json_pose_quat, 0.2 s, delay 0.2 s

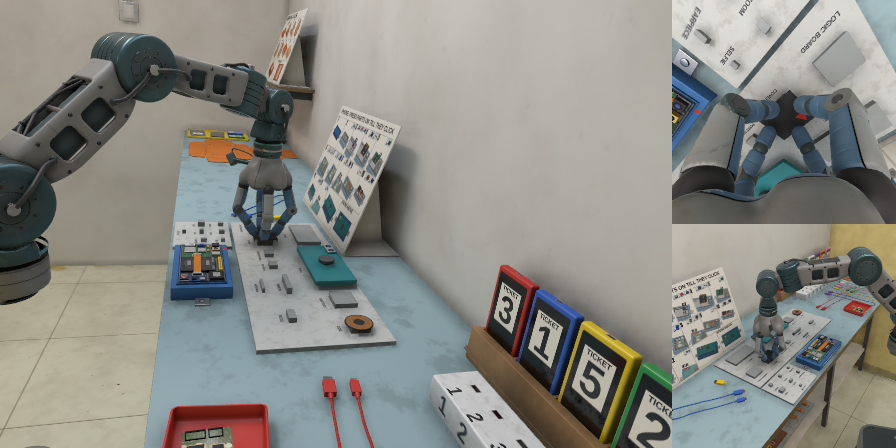R 658 14 43, 0 0 -100, 93 -37 0, 30, tips 0 -21 157, 29 0 157, 0 28 158, -28 0 158. Camera 178 -834 389, 60 74 -31, 80 -60 11
{"arm": {"position": [0.658, 0.014, 0.043], "rotation": [0.000, -0.826, -0.563, -0.001], "gripper": 0.030, "thumb": [0.000, -0.021, 0.157], "index": [0.029, 0.000, 0.157], "middle": [0.000, 0.028, 0.158], "ring": [-0.028, 0.000, 0.158]}}

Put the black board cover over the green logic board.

{"arm": {"position": [0.658, 0.014, 0.057], "gripper": 0.015, "thumb": [0.000, -0.018, 0.156], "index": [0.024, 0.000, 0.156], "middle": [0.000, 0.022, 0.156], "ring": [-0.022, 0.000, 0.156]}}
